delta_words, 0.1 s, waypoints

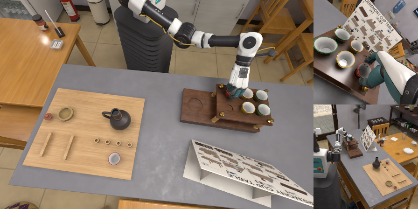R 382 602 345, 0 100 0, -9 0 -100, 44, tips 15 17 124, 24 76 125, 7 75 125, -10 43 56, -22 42 51. Base. Camera 791, 2 91 40, 100 -3 0

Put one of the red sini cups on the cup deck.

R left 1 down 9 tipaway 0 close 14t501515498i500492499m500493498r500500500l500500500 B500500500
